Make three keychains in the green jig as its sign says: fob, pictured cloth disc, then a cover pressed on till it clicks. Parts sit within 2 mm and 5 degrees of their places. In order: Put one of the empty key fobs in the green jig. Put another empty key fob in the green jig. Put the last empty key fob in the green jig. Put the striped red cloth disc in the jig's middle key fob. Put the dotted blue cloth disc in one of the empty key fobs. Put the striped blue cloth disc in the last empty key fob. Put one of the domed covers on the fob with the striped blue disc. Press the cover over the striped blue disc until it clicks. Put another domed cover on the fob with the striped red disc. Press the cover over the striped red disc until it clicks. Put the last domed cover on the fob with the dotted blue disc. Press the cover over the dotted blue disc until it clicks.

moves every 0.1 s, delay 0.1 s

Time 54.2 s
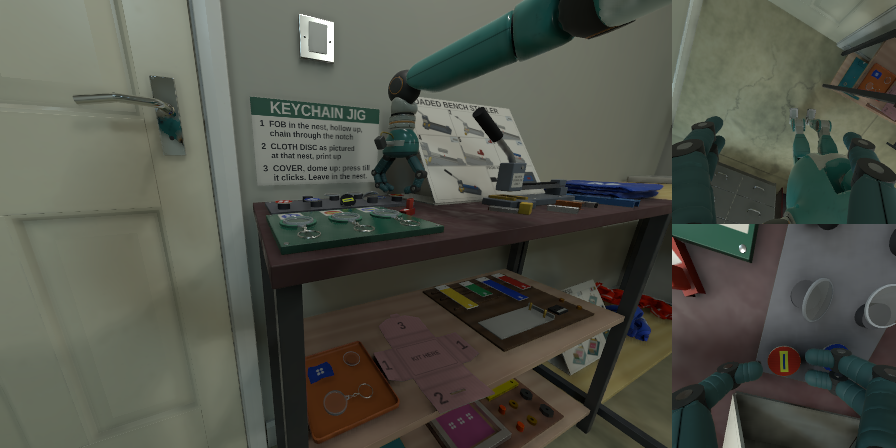C515 R540516393499600500435499576040t500471630i512528630m488528630e584448333 L412455233501600500570499571126t500575645i512426647m488426647e398421163 E454515

R500502500
hold
hold
R500500500t500505500i500496500m500496500
Ri500495500m500495500
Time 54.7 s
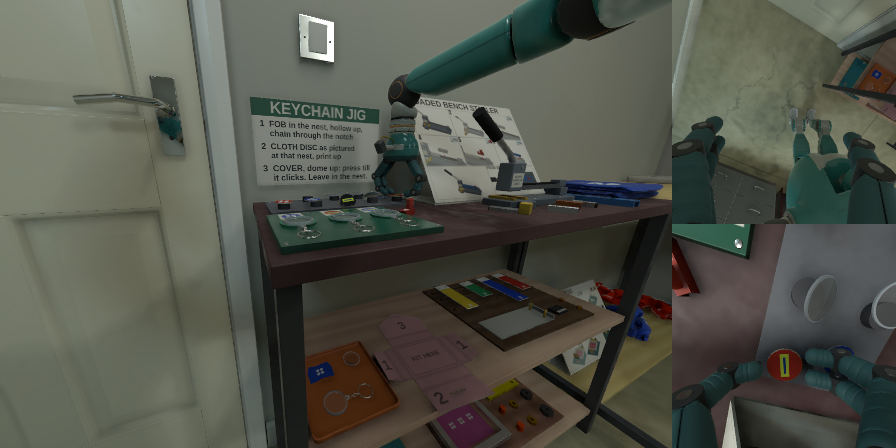C515 R540518393499600500436499577040t500471630i512528630m488528630e584448333 L412455233501600500570499571126t500575645i512426647m488426647e398421163 E454515

Rt500505500
Ri500495500m500495500
Rt500502500i500495500m500496500
Rt500502500
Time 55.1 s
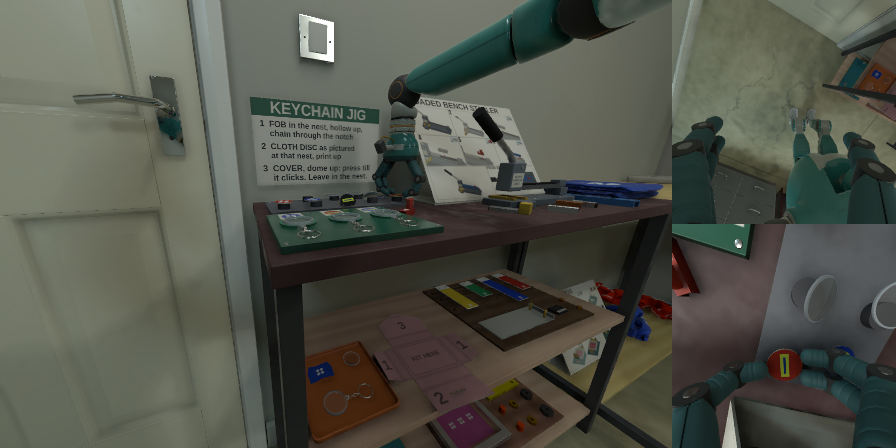C515 R540518393499600500436499577030t500476630i512523630m488523630e584448333 L412455233501600500570499571126t500575645i512426647m488426647e398421163 E454515

Rt500503500i500498500
Rt500499500
Rt500499499m500499500
hold
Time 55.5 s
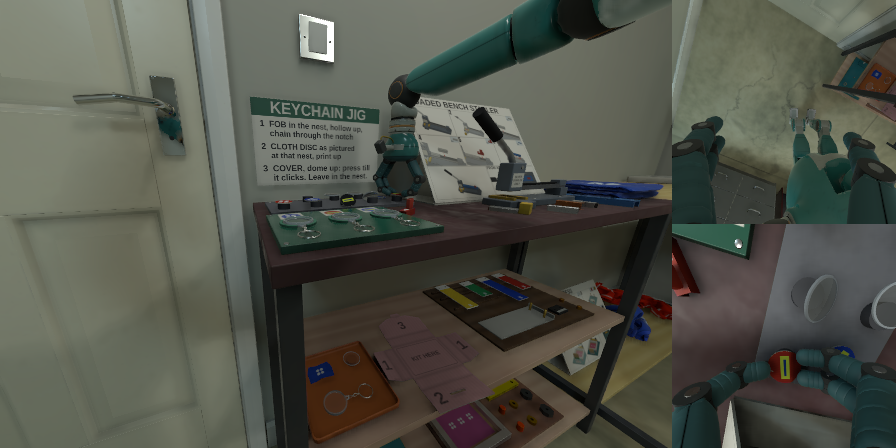C515 R540518393499600500436499577025t500478630i512520630m488520630e584448334 L412455233501600500570499571126t500575645i512426647m488426647e398421163 E454515

Rt500501500
hold
hold
hold
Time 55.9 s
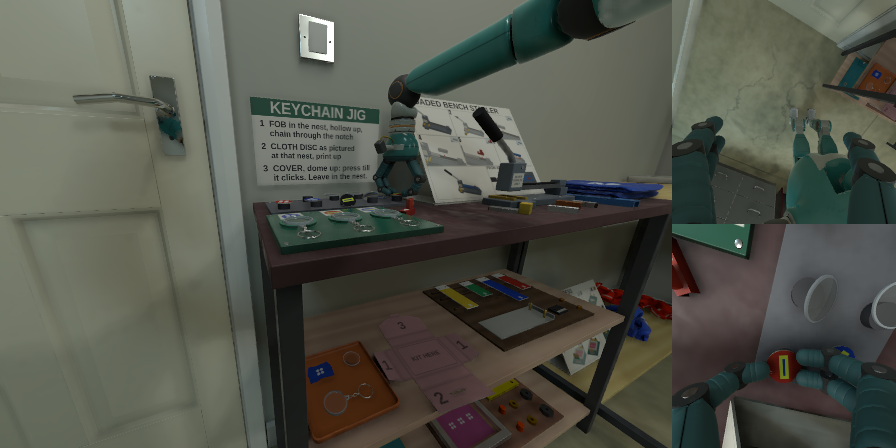C515 R540518393499600500436499577025t500478629i512520630m488520630e584448334 L412455233501600500570499571126t500575645i512426647m488426647e398421163 E454515

hold
hold
hold
hold
R500499500
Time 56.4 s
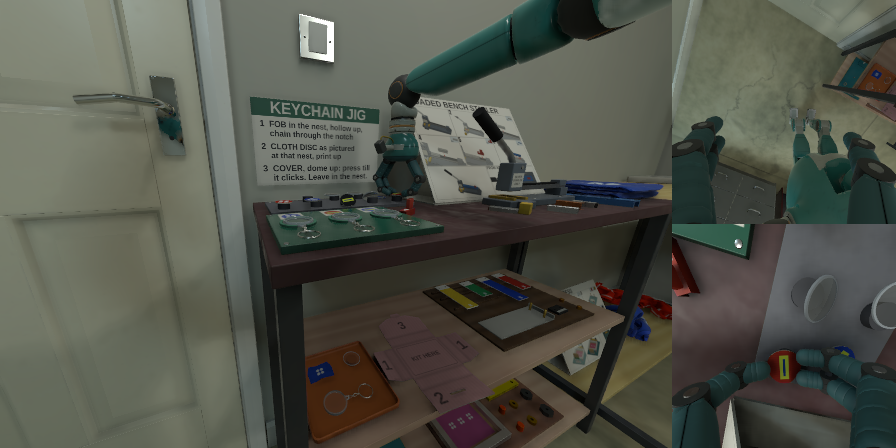C515 R540518393499600500436499577024t500478629i512520630m488519630e584448334 L412455233501600500570499571126t500575645i512426647m488426647e398421163 E454515

R500494500
R499489498500501500500
R493484489500502500500
R486483478500504500500
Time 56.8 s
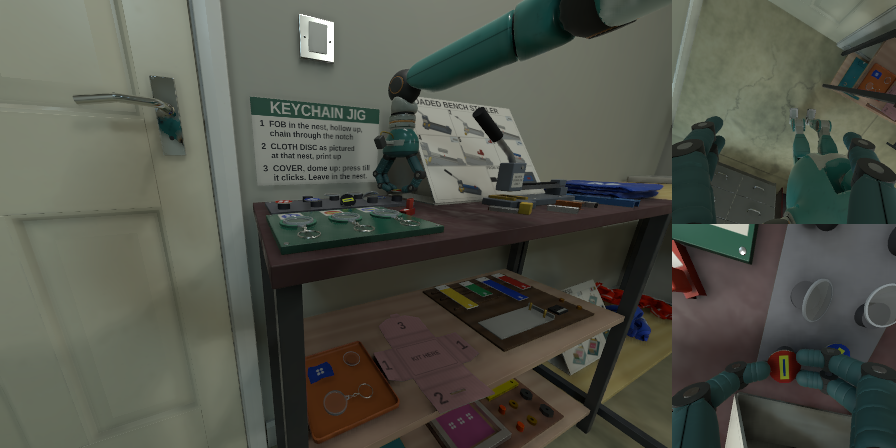C515 R539515392499600500436499577024t500478629i512520630m488519630e585448333 L412455233501600500570499571126t500575645i512426647m488426647e398421163 E454515

R478489468500506500500
R474496461500507500500
R471500458500507500500
R471500458500507500500
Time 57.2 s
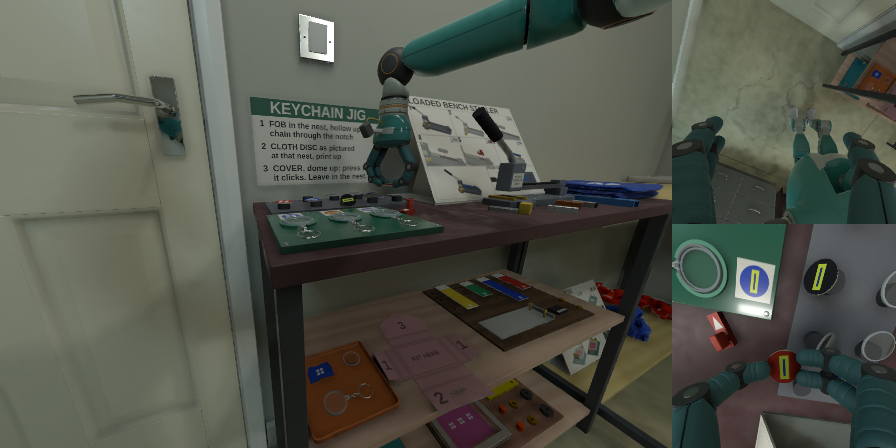C515 R530511377499600501443499582024t500478629i512520630m488519630e588447331 L412455233501600500570499571126t500575645i512426647m488426647e398421163 E454515

R471500457499508500500
R472500457499508500500
R472500457499508501500
R472500458500507501500
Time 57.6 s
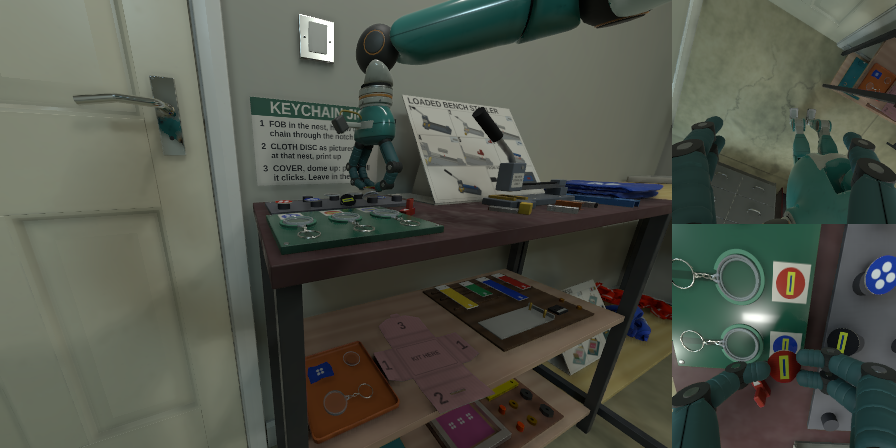C515 R518511359500600501453499588024t500478629i512520630m488519630e587446331 L412455233501600500570499571126t500575645i512426647m488426647e398421163 E454515

R474501461500507500500
R477503466499506500500
R484510476499504500500e487497506
R491516486499503500500e492498504
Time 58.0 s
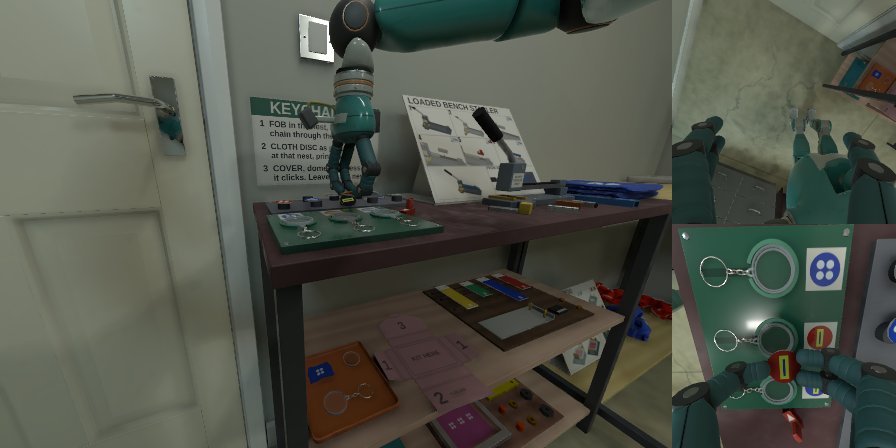C515 R507512343500600501461499592024t500478629i512520630m488519630e582446334 L412455233501600500570499571126t500575645i512426647m488426647e398421163 E454515

R496514494e495502503
R499511498
hold
hold
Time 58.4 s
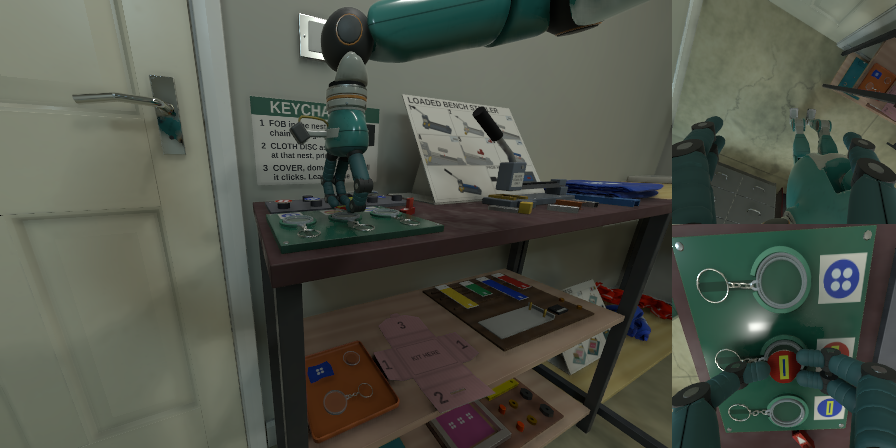C515 R505517341500600500463500593024t500478629i512520630m488519630e579446336 L412455233501600500570499571126t500575645i512426647m488426647e398421163 E454515

hold
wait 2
R500502501500499500500
R501504501500498500500
hold
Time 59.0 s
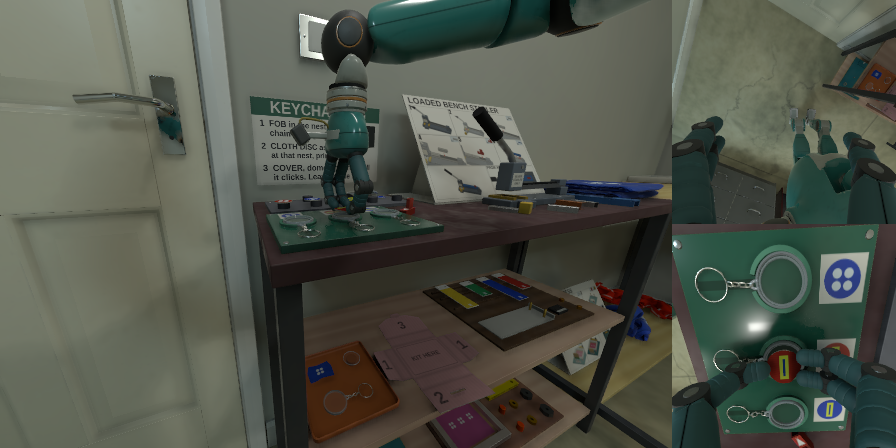C515 R505518341500600500462500593024t500478629i512520630m488519630e579446336 L412455233501600500570499571126t500575645i512426647m488426647e398421163 E454515

hold
hold
Rm500501500
Rt500496500i500505500m500505500
Rt500492500i500509500m500509500
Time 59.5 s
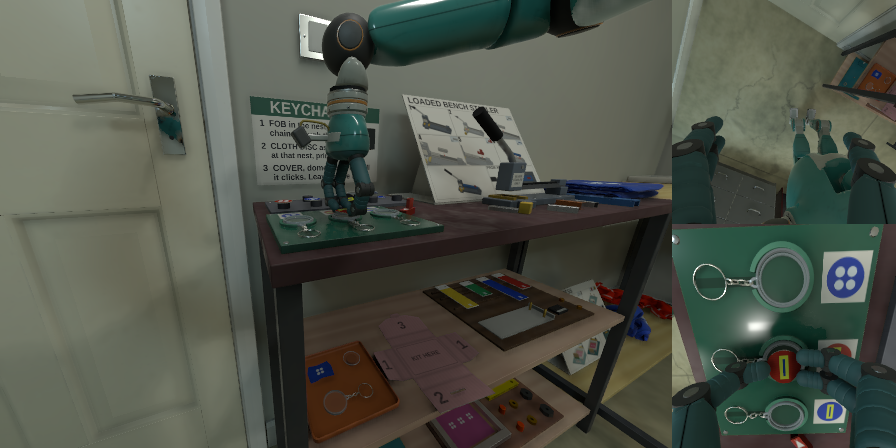C515 R506518341500600500461500592024t500478629i512520630m488520630e579447336 L412455233501600500570499571126t500575645i512426647m488426647e398421163 E454515

Rt500491500i500510500m500510500
hold
hold
hold
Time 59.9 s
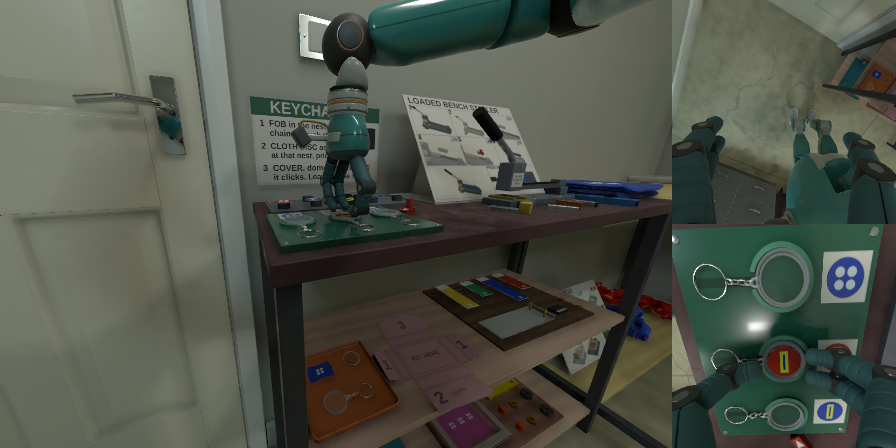C515 R506518341500600500461500592042t500470629i512529630m488529630e579447336 L412455233501600500570499571126t500575645i512426647m488426647e398421163 E454515

hold
hold
hold
hold
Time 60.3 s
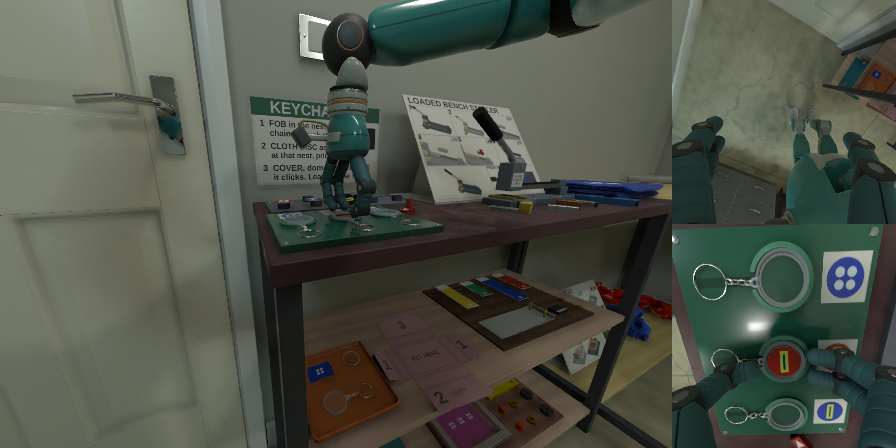C515 R506518341500600500461500592045t500468629i512530630m488531630e579447336 L412455233501600500570499571126t500575645i512426647m488426647e398421163 E454515

hold
hold
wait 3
R500494500t500498501
R499488502500499500500t500502500i500497499m500497499
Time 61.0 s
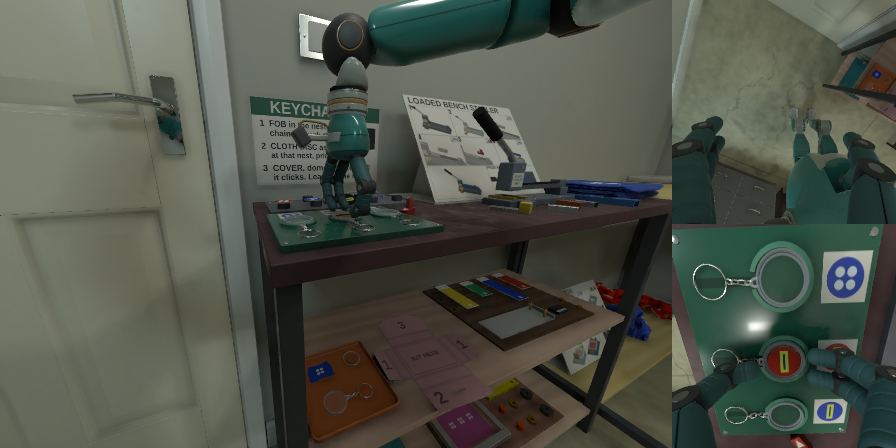C515 R506518341500600500461500592045t500468629i512530630m488531630e579447336 L412455233501600500570499571126t500575645i512426647m488426647e398421163 E454515

R495482509500495500500t500501500i500498500m500497500
R490480519500489500500t500502500i500498500m500498500
R484485531500482500500t500508497i500493498m500493498
R480492540500476500500t500503499i500499500m500499500
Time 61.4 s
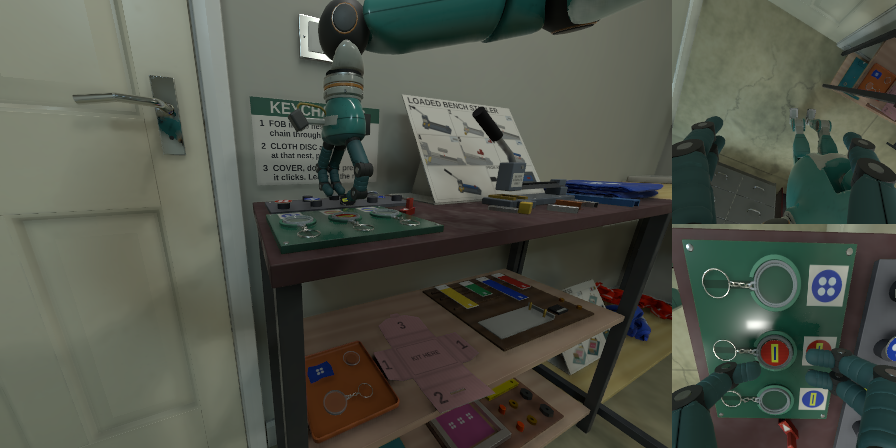C515 R503511345499600500454499589042t500469630i512528630m488528630e577446336 L412455233501600500570499571126t500575645i512426647m488426647e398421163 E454515

R478496544500473500500t500501500i500501501m500501501
R478497543501474500500t500497501
R480497539501476500500t500498501
R483499533501479500500e473502507
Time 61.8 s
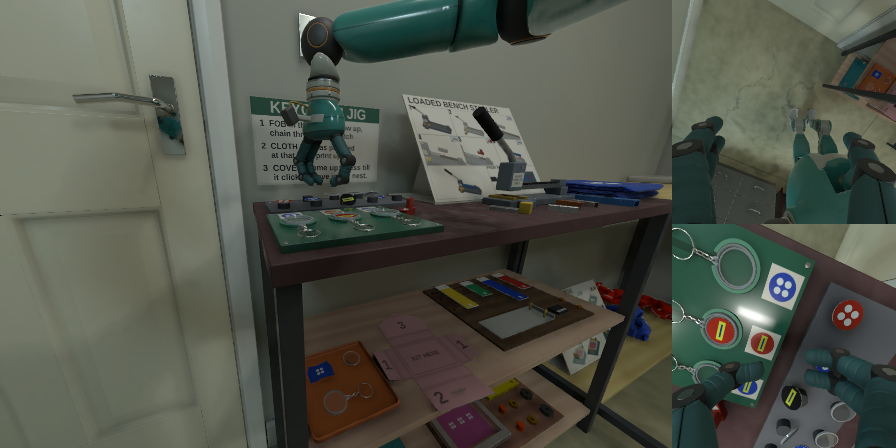C515 R495508363499600500425500566038t500472629i512527630m488527630e566447341 L412455233501600500570499571126t500575645i512426647m488426647e398421163 E454515

R487506525501485500500e481502504
R491511517501490500500
R496512509500494500500
R499508503
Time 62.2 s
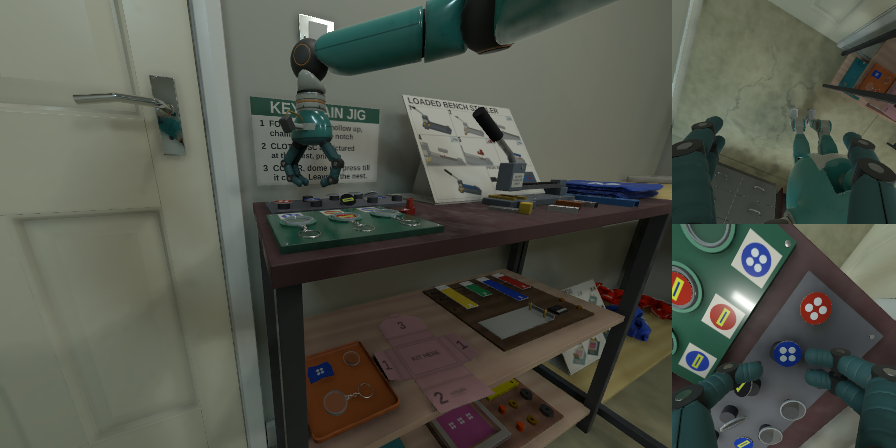C515 R489510374500600500412500547040t500471629i512528631m488528631e557449343 L412455233501600500570499571126t500575645i512426647m488426647e398421163 E454515

hold
R500501499
R500500500
hold
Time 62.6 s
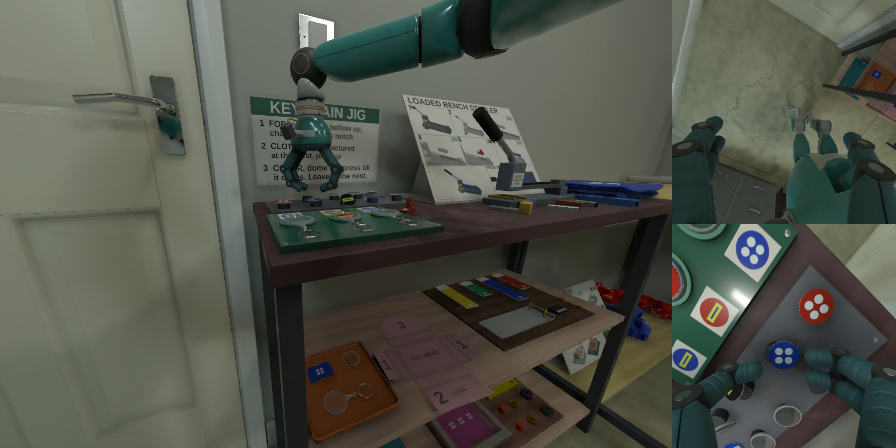C515 R488513375499600500411500545040t500471629i512528631m488528631e556450344 L412455233501600500570499571126t500575645i512426647m488426647e398421163 E454515

hold
R500503500500501500500
R500506499500502500500
R500509499500503500500
R500510500500504500500
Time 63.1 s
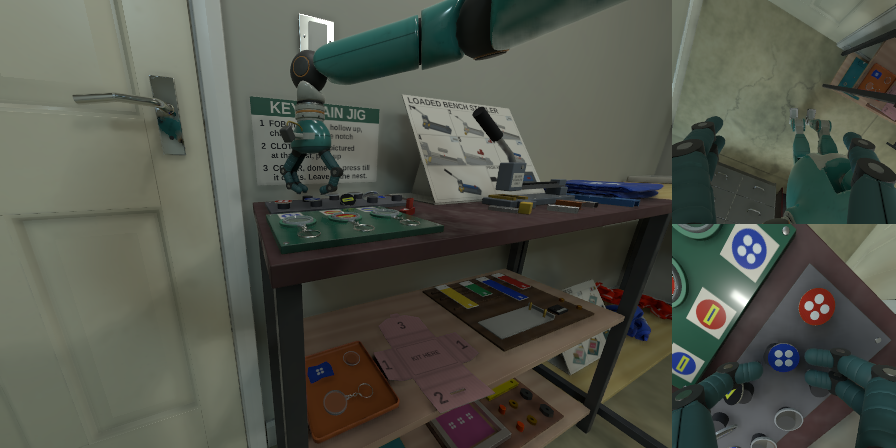C515 R488514375499600500411499547040t500471629i512528631m488528631e556450344 L412455233501600500570499571126t500575645i512426647m488426647e398421163 E454515

R500509500500503500500
R500506500500502500500
hold
hold
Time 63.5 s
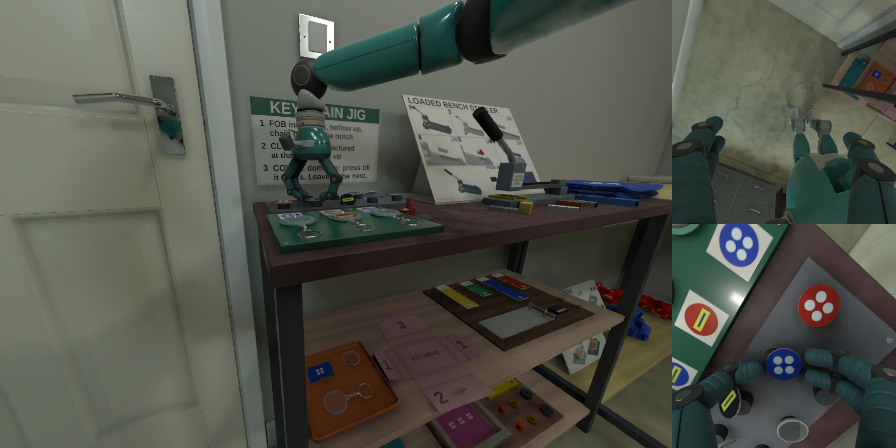C515 R488517375499600500414499550039t500471629i512528631m488528631e556452344 L412455233501600500570499571126t500575645i512426647m488426647e398421163 E454515

hold
R503501498t500506500i500495500m500495500
R506501496
R505501497i500495500m500495500
R502500499i500495500m500495500
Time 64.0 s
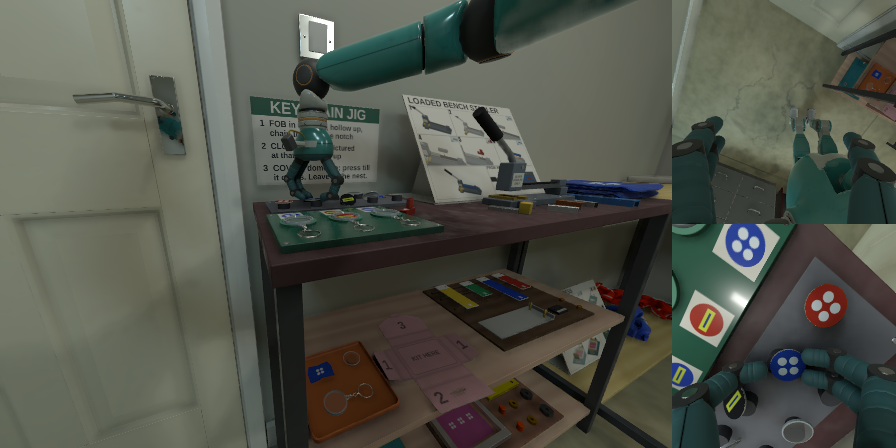C515 R490518374499600500413500550031t500476629i512524631m488524631e558451344 L412455233501600500570499571126t500575645i512426647m488426647e398421163 E454515

Rt500501500
Rt500502500
Rt500498500
Rt500499500
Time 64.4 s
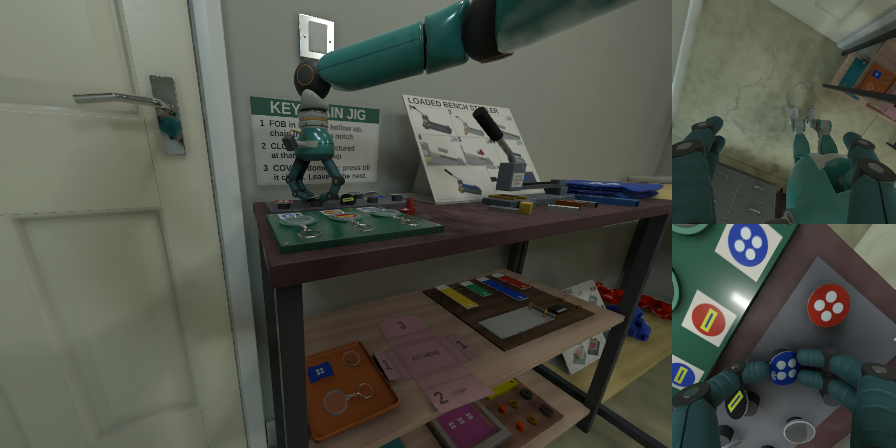C515 R490518374499600500414500550025t500478629i512520631m488520631e558451344 L412455233501600500570499571126t500575645i512426647m488426647e398421163 E454515

hold
Rt500501500i500499500
hold
R500499500
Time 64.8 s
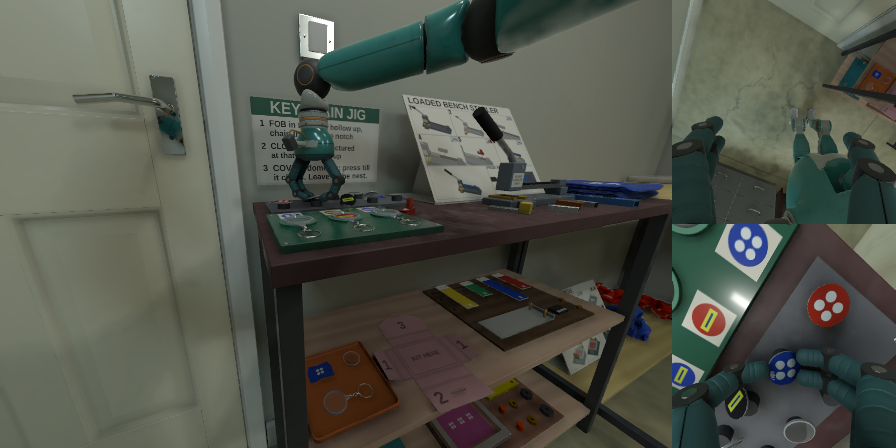C515 R490517374499600500414499550026t500477629i512520631m488520631e558451344 L412455233501600500570499571126t500575645i512426647m488426647e398421163 E454515

R500495500t500501500m500499500
R500490498500501500500
R499484490500505500500
R498482481500509500500t500501500
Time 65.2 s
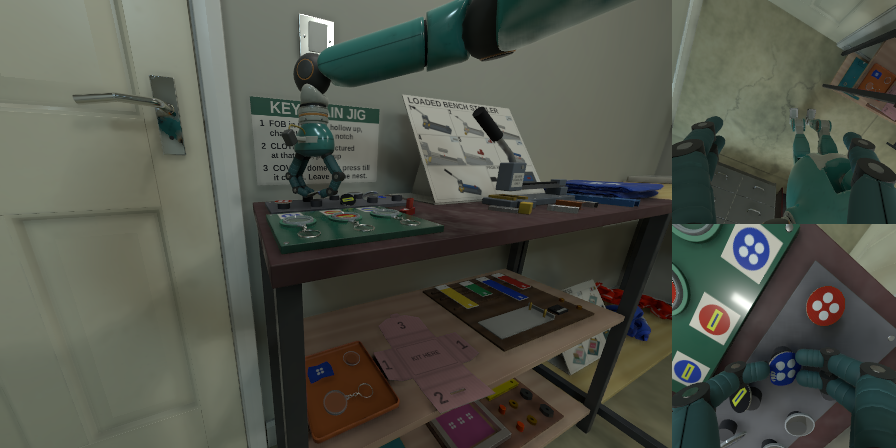C515 R490515373499600500414500552024t500478629i512519631m488519630e558451343 L412455233501600500570499571126t500575645i512426647m488426647e398421163 E454515

R498488471500514500500
R498496464500517500500
R497500461500519500500e506493497
R496500460500519500500
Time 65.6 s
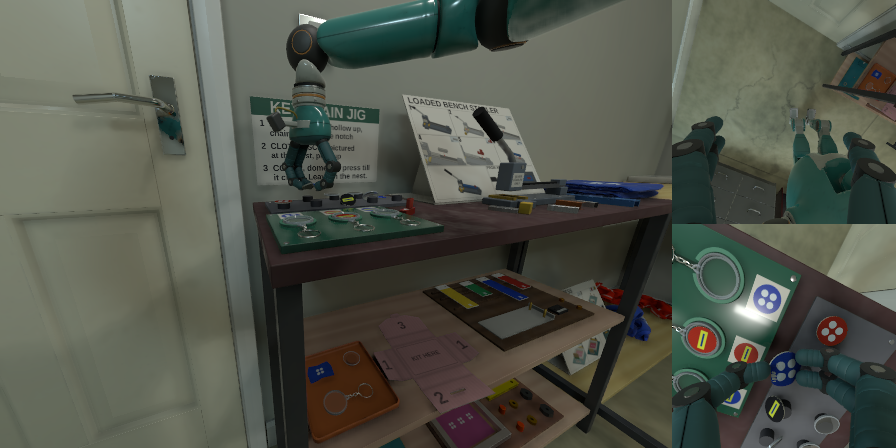C515 R489511360499600500427499568023t500478629i512519631m488519630e562448342 L412455233501600500570499571126t500575645i512426647m488426647e398421163 E454515

R497500460500519500500
R497501461499519500500
R497501463499518500500
R497504466499516500500
